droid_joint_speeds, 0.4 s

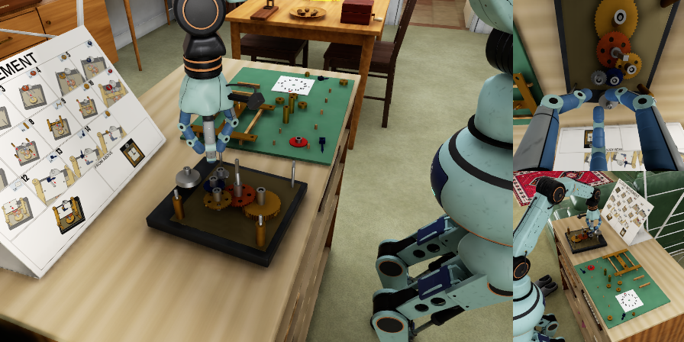R joints -28 34 81 -5 57 -26, 500 269 111, 1 0 -100, 55 84 1, 24, tips 0 -20 147, 17 10 146, -17 10 146. Torso joints 268. Base. Camera 240 786 500, 25 -75 -61, -95 -31 -1

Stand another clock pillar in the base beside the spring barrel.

[0.46, -0.39, 0.68, 0.07, -0.31, 0.12, 0.83, 0.000, 0.000, 0.000, 0.000, 0.000, 0.000, 0.000, 0.000, 0.000, 0.000, 0.000, 0.000, 0.000]
